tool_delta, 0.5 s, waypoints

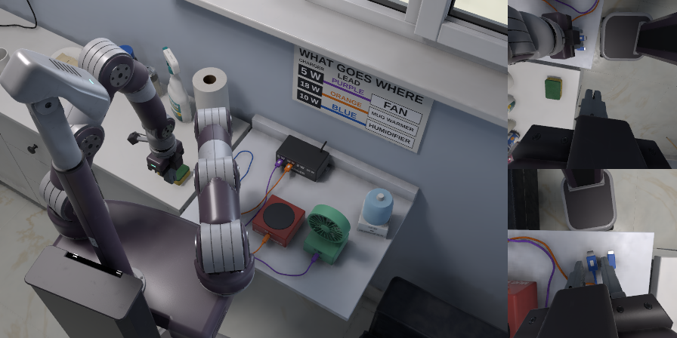R -159 1545 959, -11 94 -31, -94 0 35, 30. L -262 1316 949, -1 100 -1, -53 -1 -84, 2. Base. Camera 1575, -2 80 59, 100 2 0

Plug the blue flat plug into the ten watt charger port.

R494500517500500499470 L501500500500500500504
